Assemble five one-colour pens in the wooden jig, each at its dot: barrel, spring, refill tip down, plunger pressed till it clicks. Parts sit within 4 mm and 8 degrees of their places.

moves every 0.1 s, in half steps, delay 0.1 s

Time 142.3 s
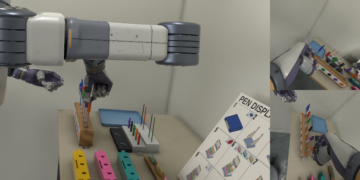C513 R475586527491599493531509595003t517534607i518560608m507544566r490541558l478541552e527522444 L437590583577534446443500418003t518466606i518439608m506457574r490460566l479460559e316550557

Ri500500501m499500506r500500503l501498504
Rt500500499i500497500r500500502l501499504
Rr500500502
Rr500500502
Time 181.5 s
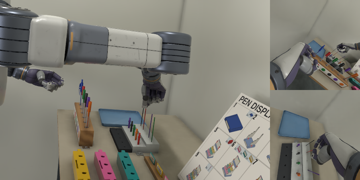C513 R523593556498600499532502595000t517538607i519555608m506543574r490540566l479539559e524528452 L438590584577534446443500418003t517466606i518440608m507456574r490460566l479461560e316550557

Rt500504499
Rt500504500
Rt500501499i500497498
Rt500502497i501494496m500500498r500500498l500500499
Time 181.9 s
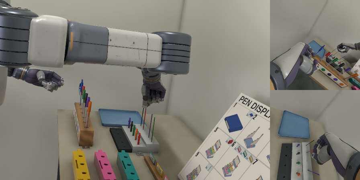C513 R523593556498600499532502595000t517540607i519553609m506543574r490540566l479539559e524528452 L438590584577534446443500418003t517466606i518440608m507456574r490460566l479461560e316550557

Rt501504496i502493495m500500497r500500497l501500497
Rm500500497
Rt501506497m500500497r500500497l501501497
Ri500494497m500500497r500500497
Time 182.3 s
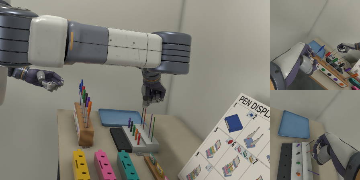C513 R523593556498600499532502595000t518538606i520552608m506543571r490540563l479539557e524528452 L438590584577534446443500418003t517466606i518440608m507456574r490460566l479461560e316550557

Rm500500497l500500498
Rm500500497r500500497l500500498
hold
R500496500m500500497r500501497l500501498
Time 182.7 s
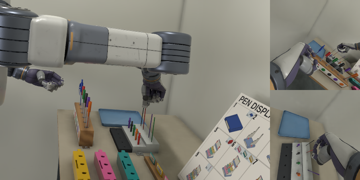C513 R523593556498600499532502595000t517538606i520551608m506543568r490540560l479540554e524528452 L438590584577534446443500418003t517466606i518440608m507456574r490460566l479461560e316550557

R500492500
R500488500
R500486500m500501498r500501499l500501499
R500486500
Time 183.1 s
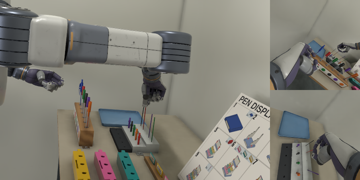C513 R523592556498600499532502595000t517538606i520551608m506543565r490541558l479541552e524528452 L438590584577534446443500418003t517466606i518440608m507456574r490460566l479461560e316550557

R500490500
Rm500501499r499501499l500501499
hold
hold
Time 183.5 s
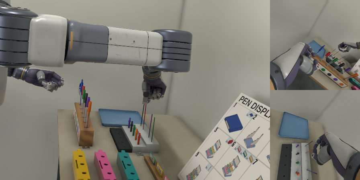C513 R523590556498600499532502595000t517538606i519551608m506544563r490541557l478541552e524527451 L438590584577534446443500418003t517466606i518440608m507456574r490460566l479461560e316550557

R500488500
R500474502
R493456503e500472502 Le500502500
R483446503
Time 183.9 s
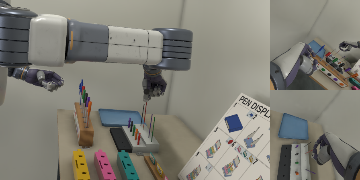C513 R523586556498600499532501595000t517538606i519551608m506545563r490542556l478542551e524526451 L438590584577534446443500418003t517466606i518440608m507456574r490460566l479461560e316550557

R470424507
R458408511
R441408516500496500500
R427418522500492500500e479452529
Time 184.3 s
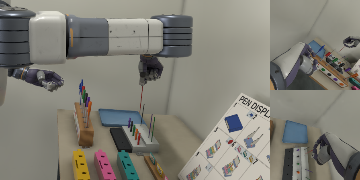C513 R516571557498600499532501595000t517538606i519551608m506545563r490542556l478542551e523518452 L438590584577534446443500418003t517466606i518440608m507456574r490460566l479461560e316550557

R412436530498486500500e471456538
R403454537498482498500
R394472541500480498500
R394484541502478498500
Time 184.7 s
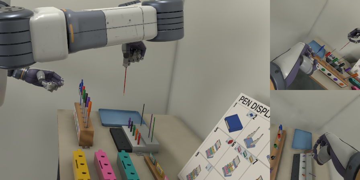C513 R498559564499600499522502597000t517538606i519551608m506545563r490542556l478542551e518510459 L437590584577534446443500418003t517466606i518440608m507456574r490460566l479461560e316550557

R392488541502478500500
R394490539502478500500e454490555
R396494540500480498500
R405498535500484498500
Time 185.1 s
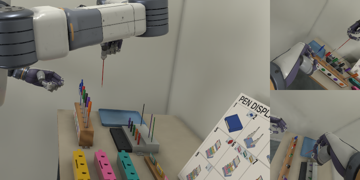C513 R477556572499600500507500600000t517538606i519551608m506545563r490542556l478542551e510509470 L438590584577534446443500418003t517466606i518440608m507456574r490460566l479461560e316550557

R427504526
R450508518502496500500
R476506508
R491502503
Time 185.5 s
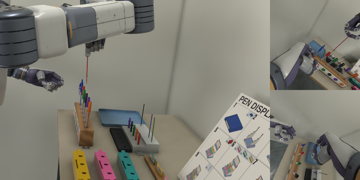C513 R463557577500600500502500600000t517538606i519551608m506545563r490542556l478542551e502509478 L437590584577534446443500418003t517466606i518440608m507456574r490460566l479461560e316550557

R500500500
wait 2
R502502500502500502500
R502504498503500505500t502506497r500501499
R502504498505500507500
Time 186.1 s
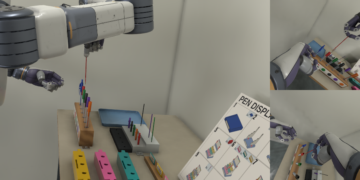C513 R463557577500600500502500600000t517538606i519551608m506545563r490542556l478542551e502509479 L437590584577534446443500418003t517466606i518440608m507456574r490460566l479461560e316550557

R500502498505500507500
R502502498505500507500
R500502498
R500502498502500502500
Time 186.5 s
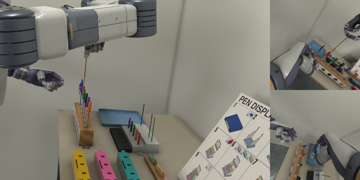C513 R463558577495600504502496600000t518538606i519551608m506545563r490543556l478542551e504511477 L438590584577534446443500418003t517466606i518440608m507456574r490460566l479461560e316550557

R500502500
R500510500
R500520500
R500530498
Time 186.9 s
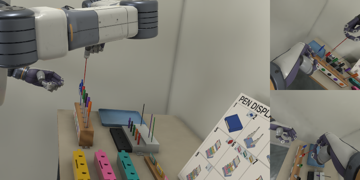C513 R463559577494600504502496600000t518538606i519551608m506545563r490543556l478542551e505512476 L437590584577534446443500418003t517466606i518440608m507456574r490460566l479461560e316550557

R500534500
R500532500e502510498
R500528500e502510498
R500526500e502510498
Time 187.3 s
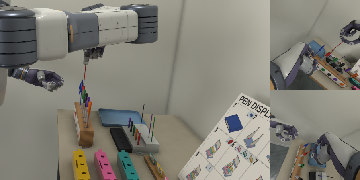C513 R463565577494600504502496600000t518538606i519551608m506545563r490543556l478542551e505515477 L438590584577534446443500418003t517466606i518440608m507456574r490460566l479461560e316550557

R500530500e502512498
R500542500
R500552500
R498556500
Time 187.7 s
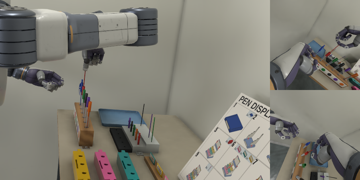C513 R463571576494600504502496600000t518538606i519551608m506545563r490543556l478542551e505518477 L438590584577534446443500418003t517466606i518440608m507456574r490460566l479461560e316550557

R500558500
R500548500
R500536500
R500518500
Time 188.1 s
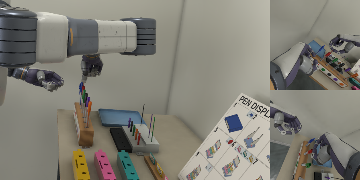C513 R463582577494600504502496600000t518538606i519551608m506545563r490543556l478542551e505524478 L438590584577534446443500418003t517466606i518440608m507456574r490460566l479461560e316550557

hold
hold
R500500500
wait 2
R500500502
hold
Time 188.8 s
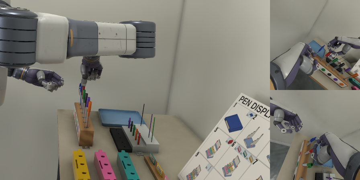C513 R463585577494600504502496600000t518538606i519551608m506545563r490543556l478542551e505525478 L438590584577534446443500418003t517466606i518440608m507456574r490460566l479461560e316550557

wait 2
R500502500
R500504500
R500506500
R500506502
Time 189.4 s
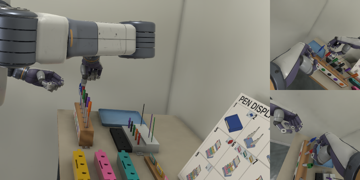C513 R463585577494600504502496600000t518538606i519551608m506545563r490543556l478542551e505526478 L438590584577534446443500418003t517466606i518440608m507456574r490460566l479461560e316550557

hold
R500502500
hold
hold
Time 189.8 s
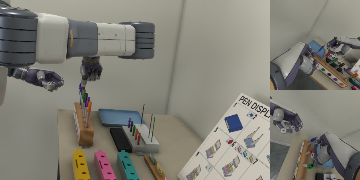C513 R463586577494600504502496600000t518538606i519551608m506545563r490543556l478542551e505526478 L438590584577534446443500418003t517466606i518440608m507456574r490460566l479461560e316550557

hold
hold
Rt500503498i500497498
Rt500500501i500499500
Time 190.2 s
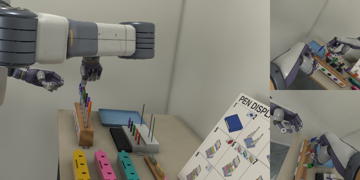C513 R463586577494600504502496600000t518538606i519551608m506545563r490543556l478542551e505526478 L438590584577534446443500418003t517466606i518440608m507456574r490460566l479461560e316550557

Rt500498500i500502500
Rt500495500i500505500
Rt500492501i499509500m500500502r500499502l500499501
Rt500492502m500499507r500498506l501498505
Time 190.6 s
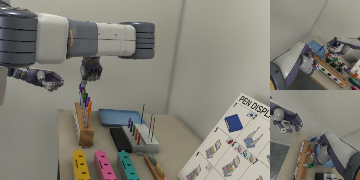C513 R463586577494600504502496600000t518537606i519553608m506545563r490543556l478542551e505526478 L438590584577534446443500418003t517466606i518440608m507456574r490460566l479461560e316550557

Rt499494501m500498507r500499504l500499503
Rm500499507r500498504l501498505
Rm500500505r500499505l500500503
Rt500501500m500500502
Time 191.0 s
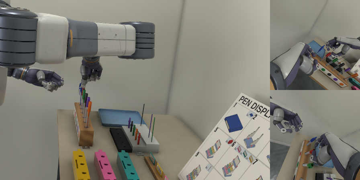C513 R463586577494600504502496600007t517530607i518560608m506543570r490541560l478540555e505526478 L437590584577534446443500418003t517466606i518440608m507456574r490460566l479461560e316550557

Rt500503499m500500502r500501503l500500502
Rm500500502r500500502
Rt500503500
R502498500r500500501l501500501
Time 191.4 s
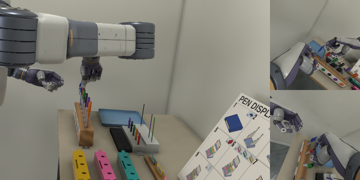C513 R463586577494600504502496600005t517532606i518560608m506543573r490540565l478540558e505526478 L438590584577534446443500418003t517466606i518440608m507456574r490460566l479461560e316550557

R509492493e508490491
R521486483500502500500t500501500l501499501e517484485
R542494464498506500500e534488465
R563508448498510500500e547492449
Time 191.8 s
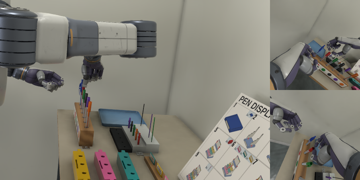C513 R464585576494600504502496600004t517533606i518560608m506543574r490540566l479540559e506525476 L437590584577534446443500418003t517466606i518440608m507456574r490460566l479461560e316550557

R580518436498512500500
R582520433498512500500
R580520432498512500500
R580522430498512500500e547504425
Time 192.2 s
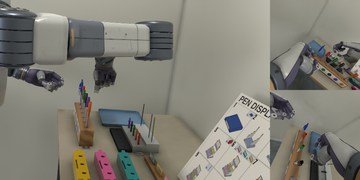C513 R479587564495600504510497599003t517534606i518560608m506543574r490540566l479539560e516524465 L438590584577534446443500418003t517466606i518440608m507456574r490460566l479461560e316550557

R582520431498512500500e541498426
R582518434498512500500
R582520434496512499500
R584520433496512499500
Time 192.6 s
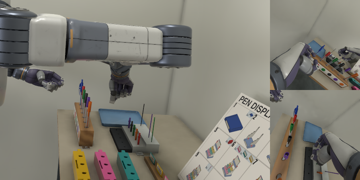C513 R495591550496600503518498598003t517534606i518560608m506543574r490540566l479539560e525525450 L438590584577534446443500418003t517466606i518440608m507456574r490460566l479461560e316550557

R582520431498512500500e525502425
R582520433498512500500e520500426
R582514434498510500500e518498430
R579506440498510500500e513500433
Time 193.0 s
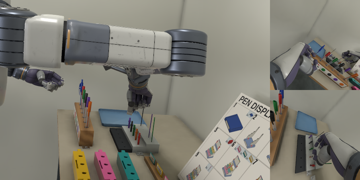C513 R510594538496600502525499597003t517534606i518560608m506543574r490540566l479539560e530526434 L438590584577534446443500418003t517466606i518440608m507456574r490460566l479461560e316550557

R570482455498508498500e507488444
R558462471498506498500e504482464
R536464488e502478478
R521480497e501490496
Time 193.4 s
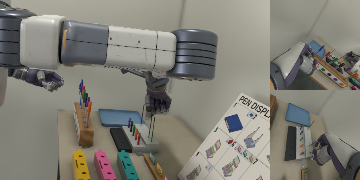C513 R525594527497600502531499595003t517534606i518560608m506543574r490540566l479539560e532524423 L438590584577534446443500418003t517466606i518440608m507456574r490460566l479461560e316550557

R508496501e500500502 L500502500
hold
hold
hold
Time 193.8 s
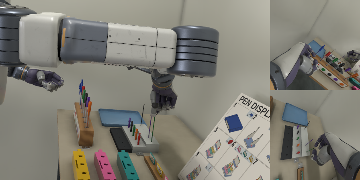C513 R529590526497600501532500595003t517534606i518560608m506543574r490540566l479539560e532523422 L438591584577534446443500418003t517466606i518440608m507456574r490460566l479461560e316550557

hold
hold
hold
R501506504498500500500
R501512508496500497500
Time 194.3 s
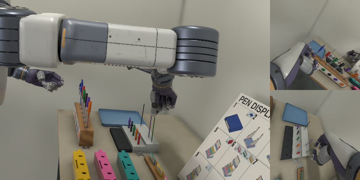C513 R529590527497600501532500595003t517534606i518560608m506543574r490540566l479539560e532523422 L438590584577534446443500418003t517466606i518440608m507456574r490460566l479461560e316550557

R501516508
R501514504
R502508500
hold
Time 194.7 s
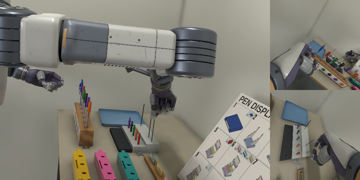C513 R529593528498600499532501595003t517534606i518560608m506543574r490540566l479539560e532524425 L438590584577534446443500418003t517466606i518440608m507456574r490460566l479461560e316550557

hold
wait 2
R502500498
R502498498
R500500500
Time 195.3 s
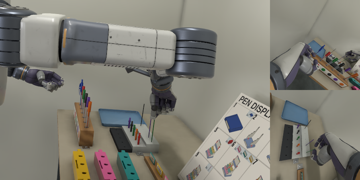C513 R529593528498600499532501595003t517534606i518560608m506543574r490540566l479539560e532524425 L438590584577534446443500418003t517466606i518440608m507456574r490460566l479461560e316550557

R498502502
hold
hold
hold
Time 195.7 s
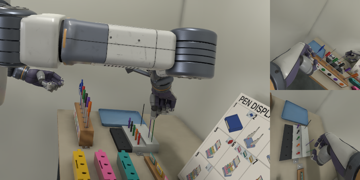C513 R529593528498600499532501595003t517534606i518560608m506543574r490540566l479539560e532524425 L438590584577534446443500418003t517466606i518440608m507456574r490460566l479461560e316550557

hold
hold
Rt500504500i500494499
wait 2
Rt500502500i500495500
Ri500496500
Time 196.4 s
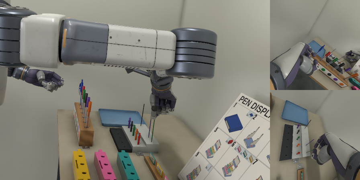C513 R529593528498600499532501595000t517538606i519555608m506543574r490540566l479539560e532524425 L438590584577534446443500418003t517466606i518440608m507456574r490460566l479461560e316550557

Rt500502500
Rt500504500i500498500
Rt500500499i500499499
Rt501502498i501496498m500500499r500500499l500500499
